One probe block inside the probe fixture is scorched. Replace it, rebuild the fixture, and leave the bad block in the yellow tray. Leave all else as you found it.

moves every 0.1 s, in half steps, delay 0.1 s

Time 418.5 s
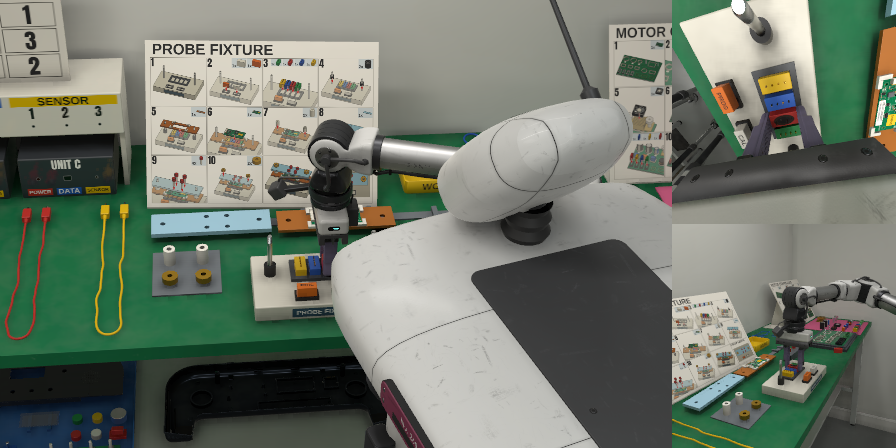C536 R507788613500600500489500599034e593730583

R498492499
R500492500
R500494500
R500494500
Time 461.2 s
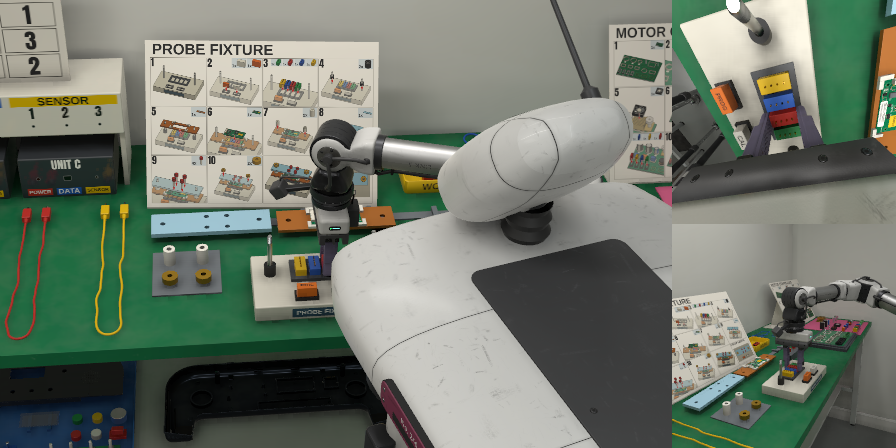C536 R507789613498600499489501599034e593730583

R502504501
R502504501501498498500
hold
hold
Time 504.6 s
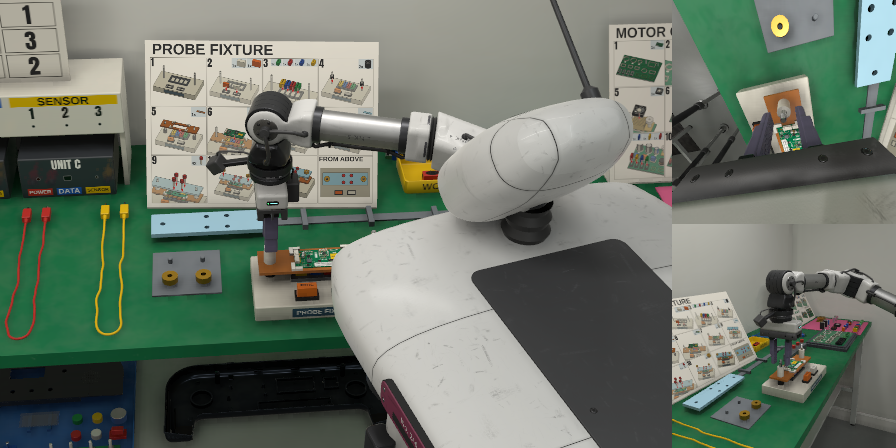C536 R483774611500600500489500599032e571722590

R475460537500500500536
R461478556
R450496570
R448506574
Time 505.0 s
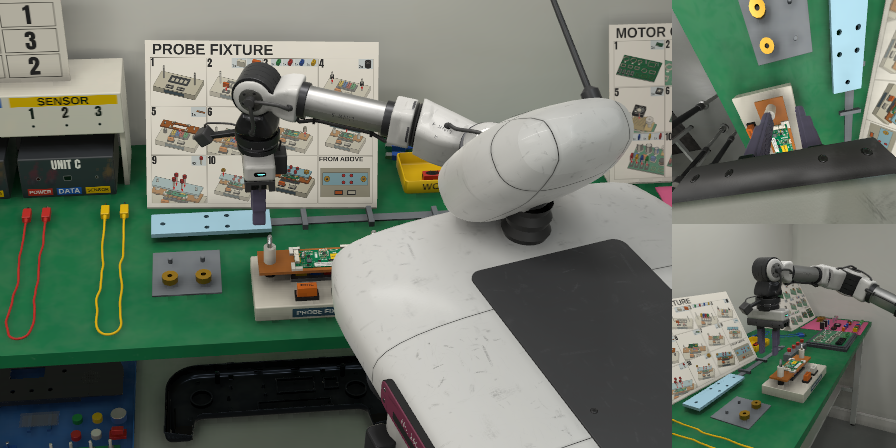C536 R477767620500600499489501599032e563720590

R449508572
R449508572
R448512574
R449520572
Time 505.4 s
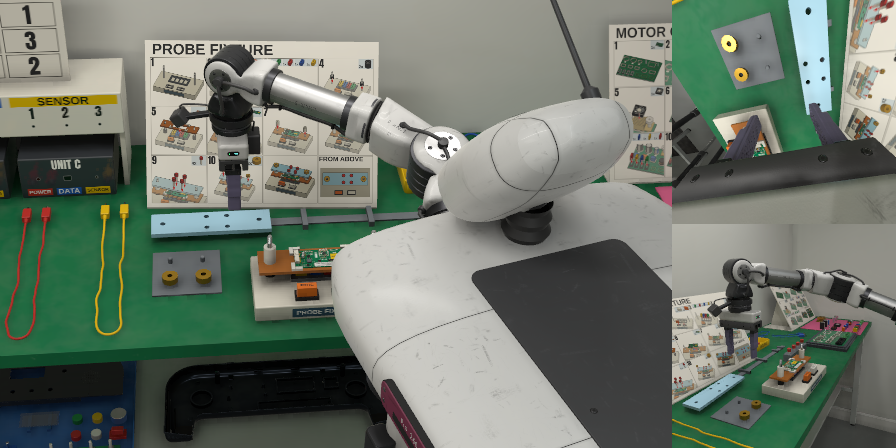C536 R466768636500600499489501599068e546723592

R452532567
R462550554
R473566540
R485568524
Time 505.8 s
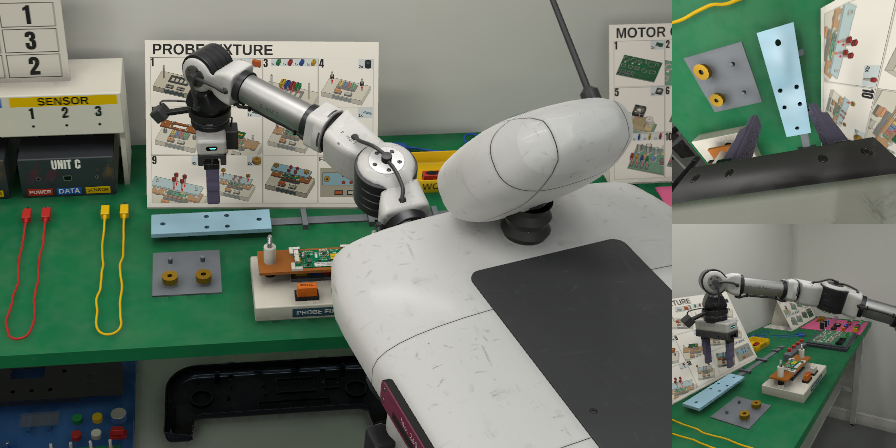C536 R457777648500600499489501599068e526730591

R494560510
R498546503
R500534500
R501524498
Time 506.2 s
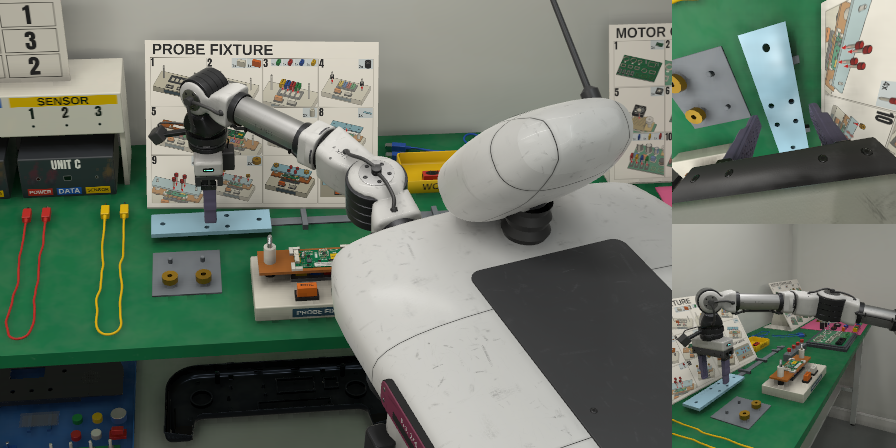C536 R455788650500600499489501599068e524736592

R501516498
R502508501
hold
hold
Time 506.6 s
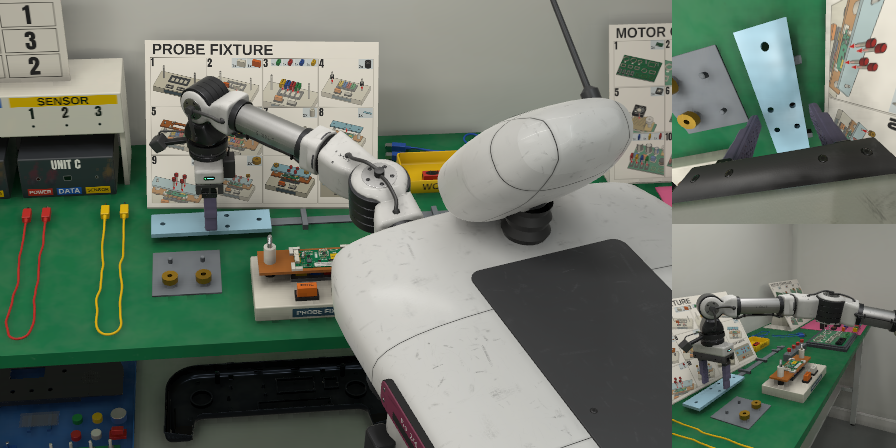C536 R455791650500600500489500599068e525738592

hold
R500504500
R498508499
R501512498
R501514498
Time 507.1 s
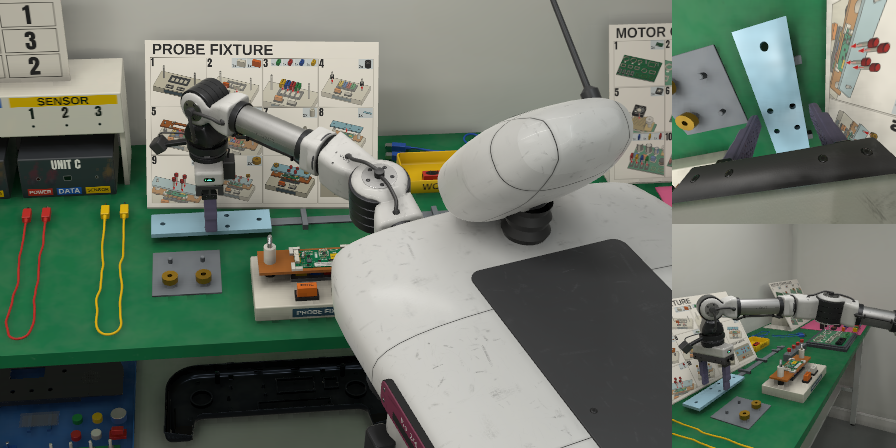C536 R455792650500600500489500599068e525739593

R501514498
R500514500
R500514500
R500512500
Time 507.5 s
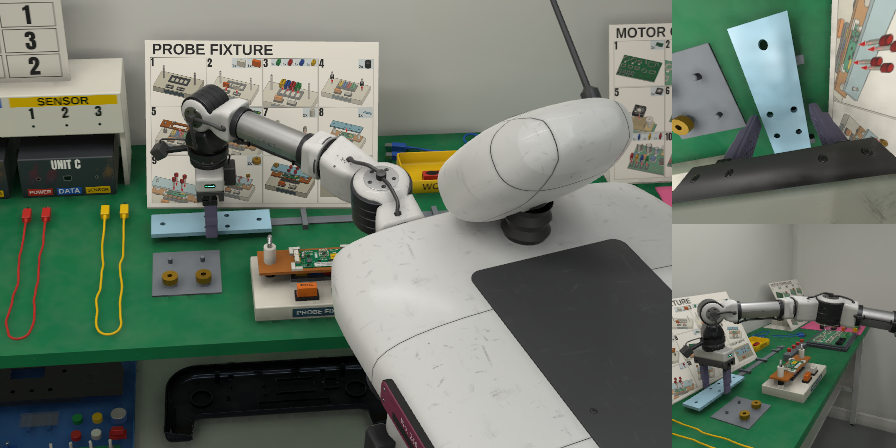C536 R456795650500600499489500599068e526740593

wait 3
R500500500500500500460
R500500500500500500460
R500500500500500500460
hold
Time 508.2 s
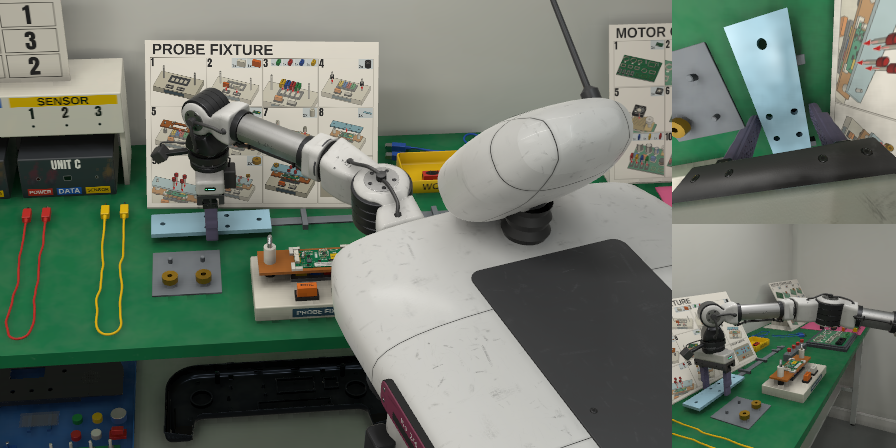C536 R456796650500600499489501599068e526741593

hold
R500500500500500500460
R500500500500500500490
R500500500500500500490
R500500500500500500490
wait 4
R500494500
R500490500
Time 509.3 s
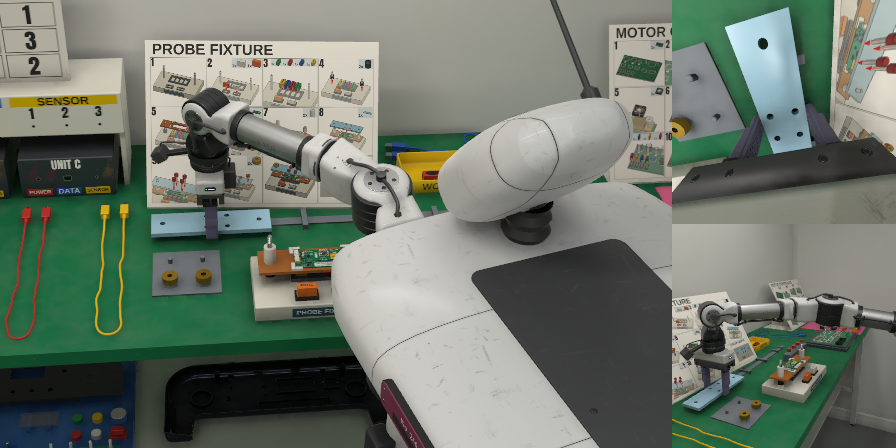C536 R456796650500600499489501599057e526741593

R500484500
R501478498
R501468498
R501460498
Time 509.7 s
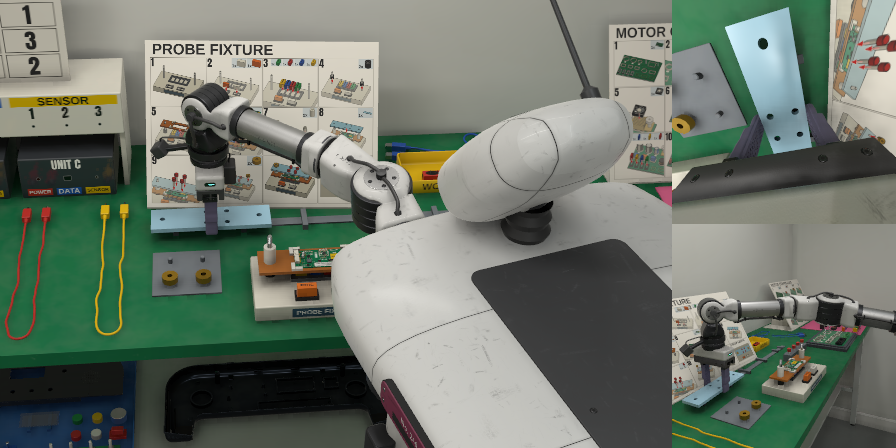C536 R456793650500600500489500599057e526739593

R499448497
R502436497
R507428492
R516428489
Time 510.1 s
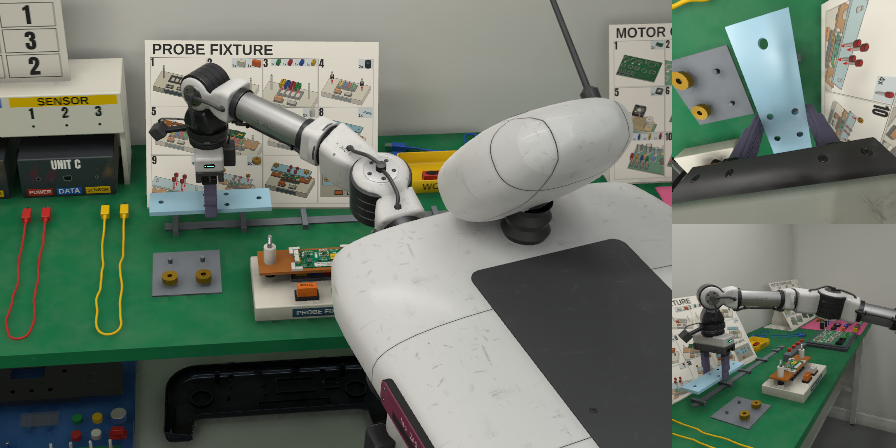C536 R456783649500600499489501599057e525734592

R530436478
R540446468
R551462463
R558480458
